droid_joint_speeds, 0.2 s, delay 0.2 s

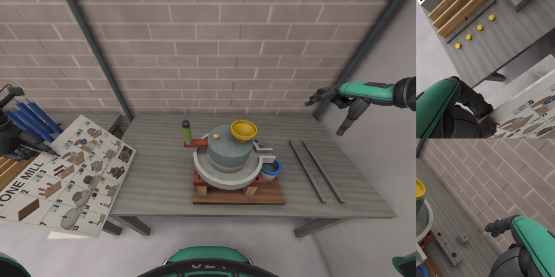R joints 42 111 -38 123 113 -31 -11, 444 -345 390, 23 11 -97, 88 40 26, 96, tips 15 -12 123, 24 106 124, 6 106 125, -10 40 66, -21 39 59. L joints 20 69 0 81 60 -102 81, 417 560 250, 0 -51 -86, 1 -86 51, 0, tips 15 -38 126, 24 -53 126, 6 -53 126, -10 -40 66, -21 -39 60. Torso joints 302. Base. Head 0 42. Camera 113 0 638, 69 0 -72, 0 -100 0

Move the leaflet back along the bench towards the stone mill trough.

[0.02, 0.01, -0.03, 0.00, 0.02, 0.01, -0.03, 0.00, 0.000, 0.000, 0.000, 0.000, 0.000, 0.000, 0.000, 0.000, 0.000, 0.000, 0.000, 0.000, 0.000, 0.000, 0.000, -0.23, 0.18, 0.07, 0.59, 0.00, -0.07, 0.47, 1.00, 0.003, -0.034, -0.015, -0.005, 0.011, -0.004, -0.002, 0.010, -0.005, 0.000, 0.000, -0.006, 0.003, 0.000, -0.005, 0.001, 0.000, 0.000, 0.00, 0.00, 0.00]
